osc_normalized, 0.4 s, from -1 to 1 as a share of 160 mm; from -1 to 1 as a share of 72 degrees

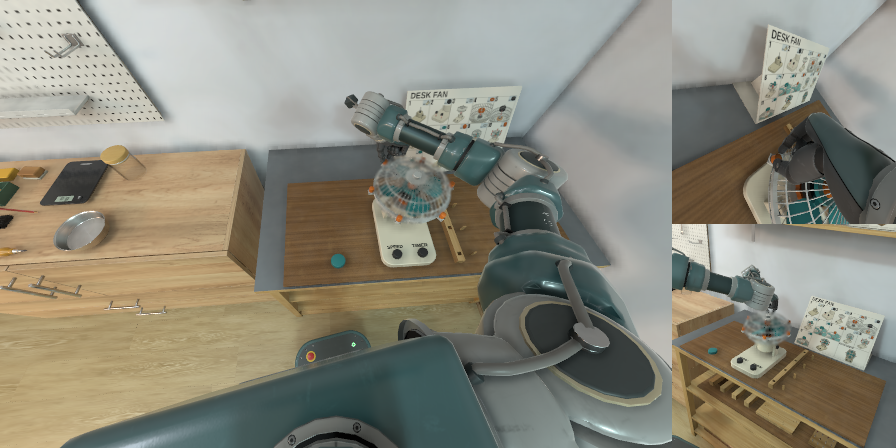R 602 -299 210, -1 -1 -100, 34 -94 1, 1, tips 15 35 124, 16 59 125, 6 43 73, -10 40 64, -22 40 57. Base. Head -14 60. Camera 119 -20 724, 48 -11 -87, -23 -97 0

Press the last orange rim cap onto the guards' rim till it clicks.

[-0.003, 0.001, -0.012, -0.023, -0.008, 0.000, 0.79, -0.003, -0.006, -0.003, 0.000, 0.000, 0.000, 0.000, 0.000, -0.008, 0.000, 0.000, 0.000, -0.002, -0.007, 0.012, 0.000, 0.000, 0.000, 0.000, 0.000]
